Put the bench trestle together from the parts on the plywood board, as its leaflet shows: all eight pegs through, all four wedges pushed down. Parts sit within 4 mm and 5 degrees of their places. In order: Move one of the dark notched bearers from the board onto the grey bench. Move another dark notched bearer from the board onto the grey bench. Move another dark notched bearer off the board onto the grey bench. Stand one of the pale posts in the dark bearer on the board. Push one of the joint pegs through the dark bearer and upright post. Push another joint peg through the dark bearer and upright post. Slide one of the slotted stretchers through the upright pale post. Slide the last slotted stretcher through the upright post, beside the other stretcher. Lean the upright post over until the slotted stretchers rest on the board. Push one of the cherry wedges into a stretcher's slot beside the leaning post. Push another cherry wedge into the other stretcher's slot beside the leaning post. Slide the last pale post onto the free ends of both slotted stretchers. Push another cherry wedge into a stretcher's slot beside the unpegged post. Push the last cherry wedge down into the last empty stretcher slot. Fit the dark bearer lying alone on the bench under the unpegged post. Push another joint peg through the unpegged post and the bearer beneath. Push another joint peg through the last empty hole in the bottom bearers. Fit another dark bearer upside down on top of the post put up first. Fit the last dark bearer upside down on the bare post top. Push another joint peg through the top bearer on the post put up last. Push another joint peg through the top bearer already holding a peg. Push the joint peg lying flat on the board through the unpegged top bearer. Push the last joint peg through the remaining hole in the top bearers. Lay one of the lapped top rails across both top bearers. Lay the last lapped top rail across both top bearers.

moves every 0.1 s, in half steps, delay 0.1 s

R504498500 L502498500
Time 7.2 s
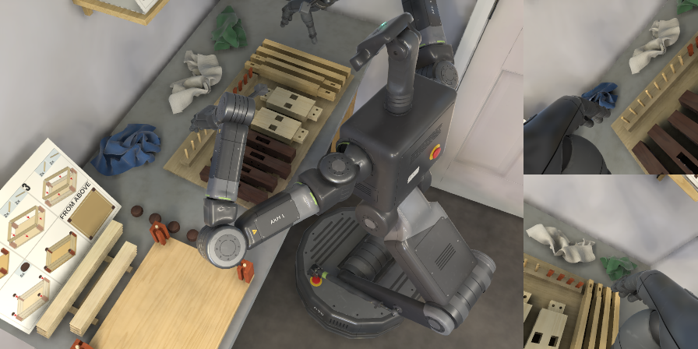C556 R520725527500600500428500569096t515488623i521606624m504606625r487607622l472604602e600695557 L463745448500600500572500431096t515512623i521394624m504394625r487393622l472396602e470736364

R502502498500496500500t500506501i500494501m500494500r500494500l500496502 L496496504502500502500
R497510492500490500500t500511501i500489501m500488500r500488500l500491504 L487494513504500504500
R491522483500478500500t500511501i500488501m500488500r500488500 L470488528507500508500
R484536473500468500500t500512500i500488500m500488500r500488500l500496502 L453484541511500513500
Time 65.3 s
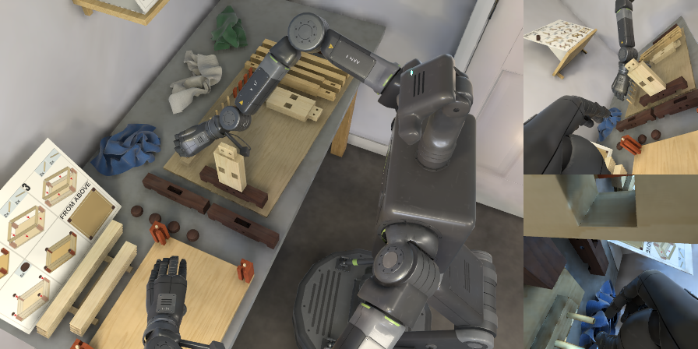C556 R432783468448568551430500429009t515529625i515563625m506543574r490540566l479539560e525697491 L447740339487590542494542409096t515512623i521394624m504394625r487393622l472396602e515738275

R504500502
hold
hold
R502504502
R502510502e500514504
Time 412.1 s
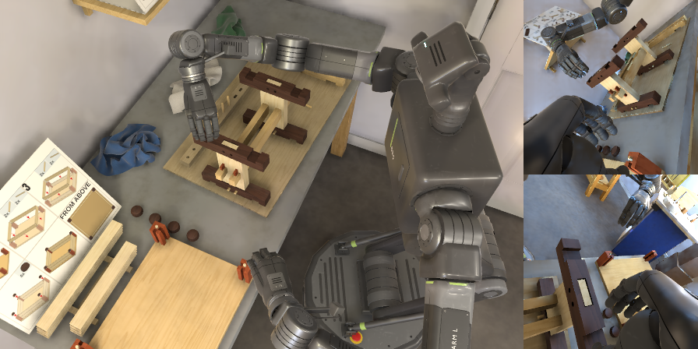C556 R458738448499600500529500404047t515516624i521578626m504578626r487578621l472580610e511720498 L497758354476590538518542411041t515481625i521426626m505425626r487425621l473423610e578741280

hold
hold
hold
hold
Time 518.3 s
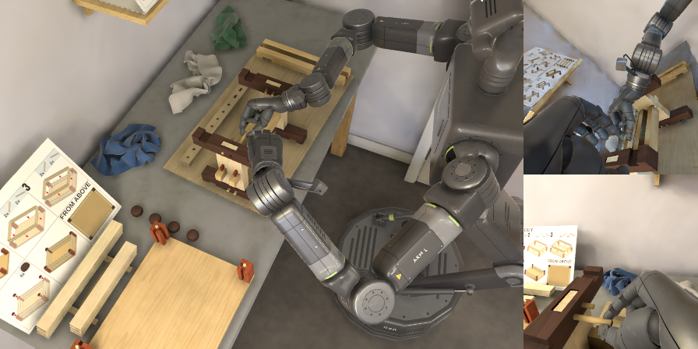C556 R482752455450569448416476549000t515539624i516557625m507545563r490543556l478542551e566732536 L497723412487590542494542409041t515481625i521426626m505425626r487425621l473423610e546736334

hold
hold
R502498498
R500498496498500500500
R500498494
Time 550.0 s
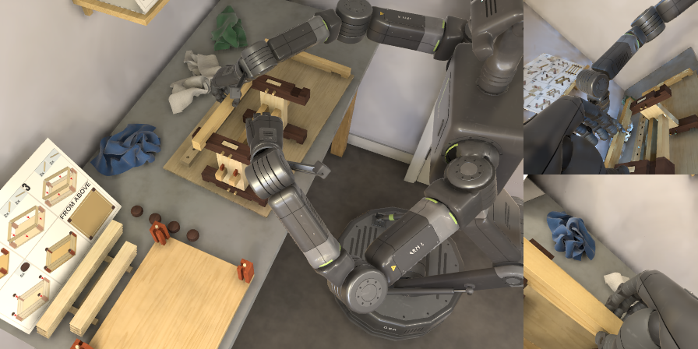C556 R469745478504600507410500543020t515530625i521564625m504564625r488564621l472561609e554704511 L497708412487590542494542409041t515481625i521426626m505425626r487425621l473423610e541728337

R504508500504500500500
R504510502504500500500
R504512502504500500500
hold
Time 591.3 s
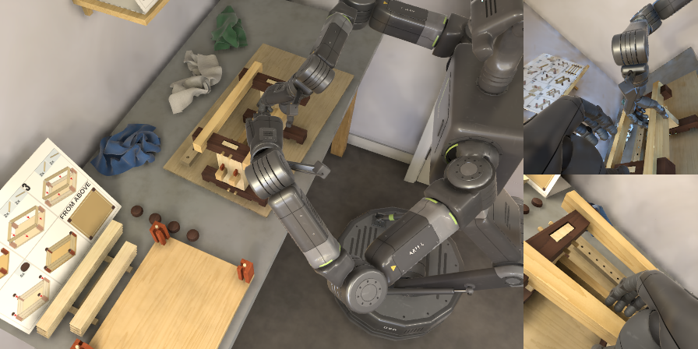C556 R503745461505600501409504542051t515514625i521579626m504580626r487580621l472582610e558701522 L497708412487590542494542409041t515481625i521426626m505425626r487425621l473423610e541728337

R516440499
R534428494e508456495
R555422486e518428497
R575424481e528408498
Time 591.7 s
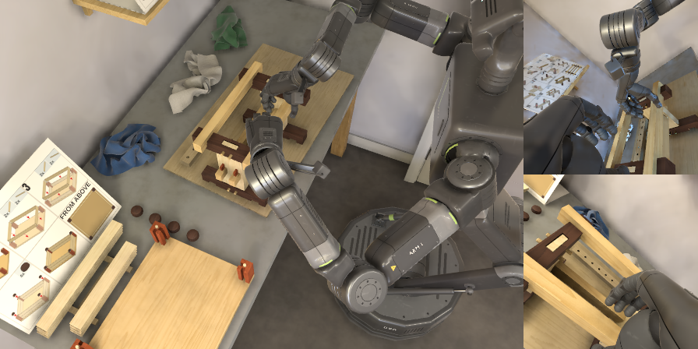C556 R508732460505600501409504542051t515514625i521580626m504580626r487580621l472582610e560692522 L497708412487590542494542409041t515481625i521426626m505425626r487425621l473423610e541728337

R587432480e536404498
R579440483e536416496
R561458488e528440494
R536476494e520460495
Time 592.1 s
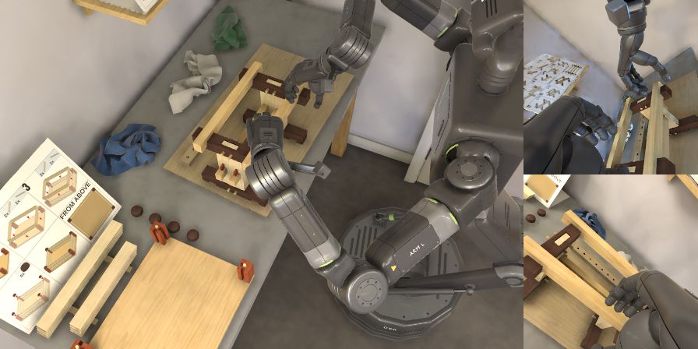C556 R523721456504600501409504542051t515514625i521580626m504580626r487580621l472582610e566676521 L497708412487590542494542409041t515481625i521426626m505425626r487425621l473423610e541728337

R516490497
hold
hold
hold
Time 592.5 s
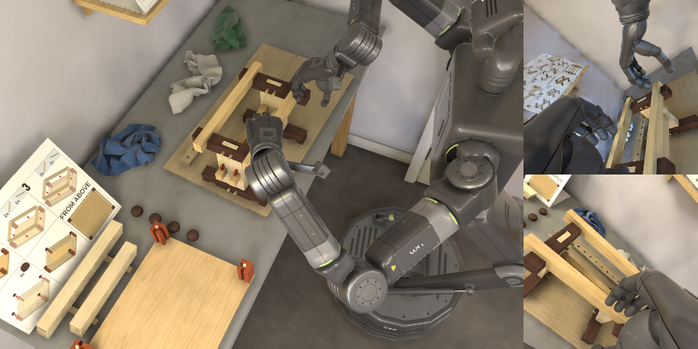C556 R525720455505600501409504542051t515514625i521580626m504580626r487580621l472582610e568673521 L497708412487590542494542409041t515481625i521426626m505425626r487425621l473423610e541728337

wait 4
R502498500
hold
hold
hold
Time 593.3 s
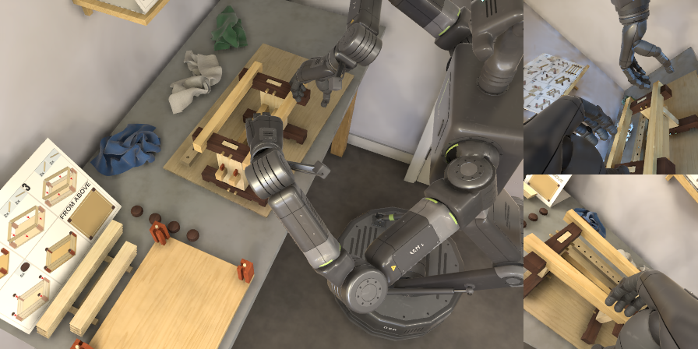C556 R525720455505600501409504542051t515514625i521580626m504580626r487580621l472582610e568673521 L497708412487590542494542409041t515481625i521426626m505425626r487425621l473423610e541728337

hold
hold
hold
hold
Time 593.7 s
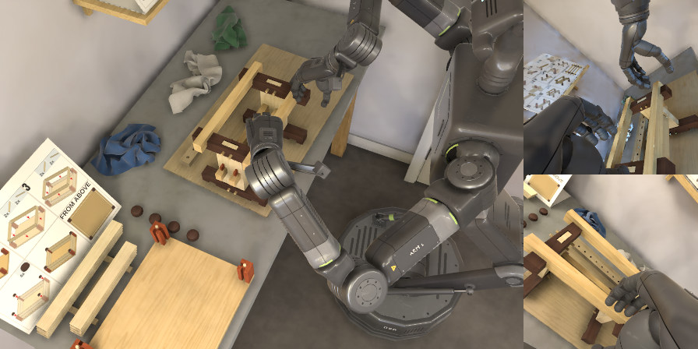C556 R525720455505600501409504542051t515514625i521580626m504580626r487580621l472582610e568673521 L497708412487590542494542409041t515481625i521426626m505425626r487425621l473423610e541728337

hold
hold
hold
hold
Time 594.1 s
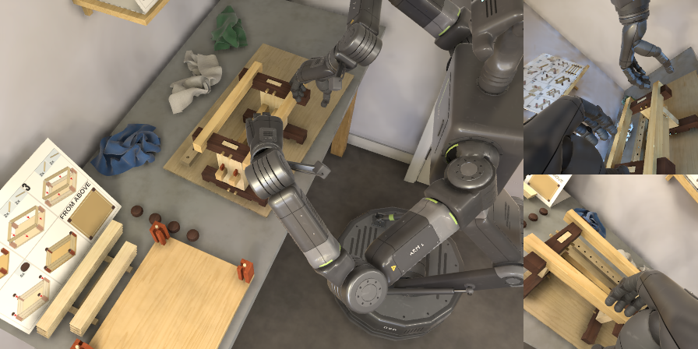C556 R525720455505600501409504542051t515514625i521580626m504580626r487580621l472582610e568673521 L497708412487590542494542409041t515481625i521426626m505425626r487425621l473423610e541728337

done
